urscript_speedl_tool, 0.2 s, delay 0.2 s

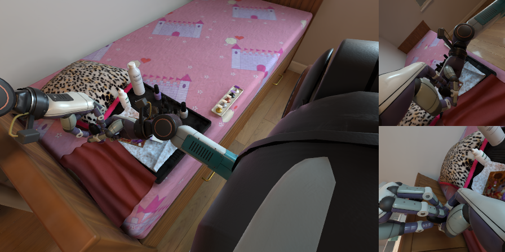R -278 422 280, -86 -4 -50, -47 42 77, 0, tips 5 36 121, 18 48 119, 7 32 69, -8 29 64, -17 31 57. L -259 392 281, -2 100 2, -64 0 -77, 31, tips 15 -24 121, 24 -71 124, 6 -70 122, -9 -32 79, -18 -32 70. Camera 616, 0 81 59, 100 0 0

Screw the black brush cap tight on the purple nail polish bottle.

speedl(in_tool([0.000, 0.000, 0.002, 0.00, 0.00, 0.00]), a=5) # right
rq_move(255) # right
set_thumb([0.000, 0.000, 0.000]) # right
set_index([0.000, 0.000, 0.000]) # right
set_middle([0.000, 0.000, 0.000]) # right
set_ring([0.000, 0.000, 0.000]) # right
set_little([0.000, 0.000, 0.000]) # right
speedl(in_tool([-0.001, 0.002, 0.000, 0.00, 0.00, 0.00]), a=5) # left
rq_move(204) # left
set_thumb([0.001, -0.006, 0.000]) # left
set_index([-0.002, -0.005, -0.001]) # left
set_middle([0.000, 0.012, 0.000]) # left
set_ring([0.000, 0.000, 0.000]) # left
set_little([0.000, 0.000, 0.000]) # left
